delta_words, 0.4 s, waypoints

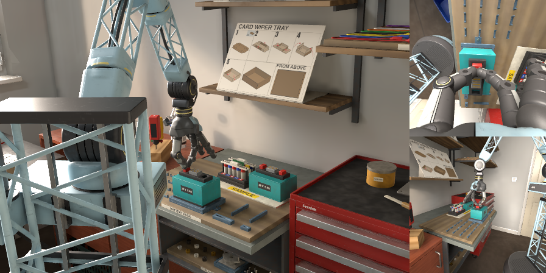R -91 612 1610, 0 100 0, 68 0 73, 0, tips 0 -12 175, 30 109 169, 0 5 176, -30 110 169. Base. Camera 1633, -1 31 95, 100 4 0

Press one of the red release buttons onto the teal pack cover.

R left 1 down 2 near 1 tipaway 0t500520491i500491505m500473486r500495504 B500500500
